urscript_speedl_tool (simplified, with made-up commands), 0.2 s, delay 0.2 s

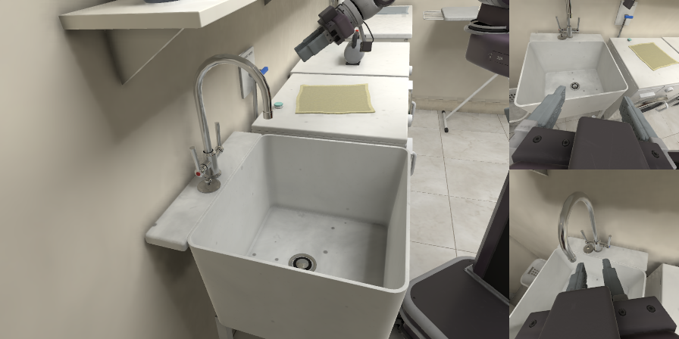R 100 245 883, -83 54 -9, -12 -1 99, 29. L 472 299 609, -67 50 55, 64 2 77, 94. Camera 1435, -5 55 83, 100 8 0

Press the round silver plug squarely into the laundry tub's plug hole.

right: speedl(in_tool([-0.084, -0.004, 0.055, 0.00, 0.00, 0.00]), a=5)
right: rq_move(175)
left: speedl(in_tool([-0.083, 0.001, 0.052, 0.00, 0.00, 0.00]), a=5)
left: rq_move(0)
